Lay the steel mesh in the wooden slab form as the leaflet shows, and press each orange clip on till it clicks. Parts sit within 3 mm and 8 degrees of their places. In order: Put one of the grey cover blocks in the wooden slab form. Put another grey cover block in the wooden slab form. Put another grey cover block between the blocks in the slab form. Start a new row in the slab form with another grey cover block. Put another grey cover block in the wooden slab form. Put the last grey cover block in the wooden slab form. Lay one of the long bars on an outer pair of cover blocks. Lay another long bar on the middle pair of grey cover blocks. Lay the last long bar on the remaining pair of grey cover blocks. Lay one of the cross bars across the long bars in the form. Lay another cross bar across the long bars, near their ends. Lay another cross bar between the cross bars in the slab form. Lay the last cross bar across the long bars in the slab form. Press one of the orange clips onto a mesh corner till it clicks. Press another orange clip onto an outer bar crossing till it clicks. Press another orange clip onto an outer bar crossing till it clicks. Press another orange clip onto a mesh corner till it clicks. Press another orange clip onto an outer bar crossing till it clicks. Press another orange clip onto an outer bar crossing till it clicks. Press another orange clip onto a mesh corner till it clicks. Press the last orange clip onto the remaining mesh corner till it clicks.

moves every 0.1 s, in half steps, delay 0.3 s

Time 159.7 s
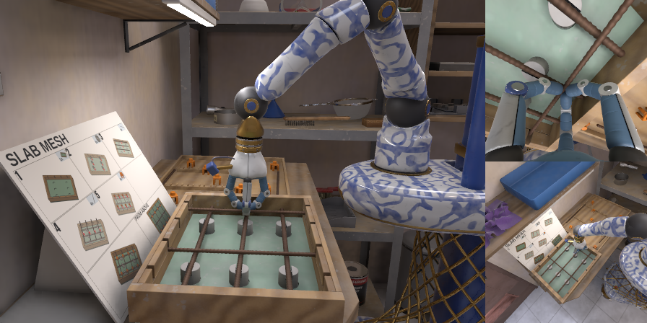C515 R502585459496600501502499600004t500485632i507504633m493504633e568471463

Rt500471510m470517509
Rt500470508m486508503
Rt500472505
R502512499t500474504m498503500
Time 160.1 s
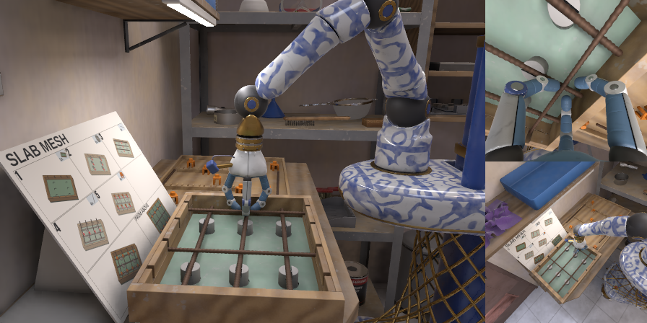C515 R502583459496600501502499600046t500477639i530517646m471517645e568470463

R503500501t500476503
R505480504504498500500t500480503
R513456520504496500500m499503500
R521440541502490499500t500504502
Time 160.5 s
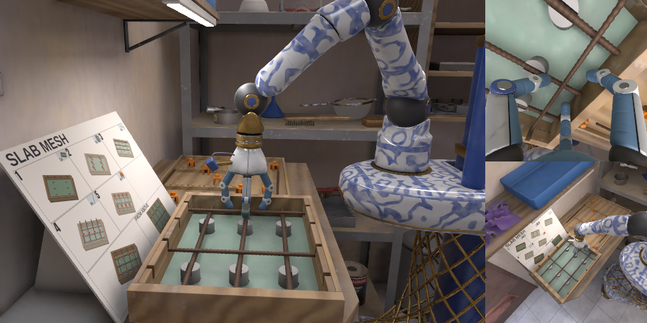C515 R502583459495600500502501600069t500459642i538522647m462521647e569469464

R529448567502472499500t500511502
R538464589503452498500t500512502
R546478598502438496500m500501500
R548490602502430496500t500503500m501499500
